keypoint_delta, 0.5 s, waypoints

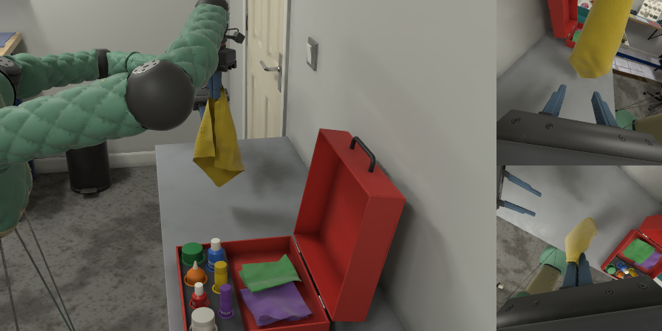R -83 484 1393, 1 100 2, 82 0 -58, 2. L -94 642 1569, 21 53 -82, -97 -2 -26, 49. Base. Camera 831, 0 45 90, 100 -1 0

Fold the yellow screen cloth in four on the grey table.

R498495500503500498496501503 L505514501486488494488485483 B500500500
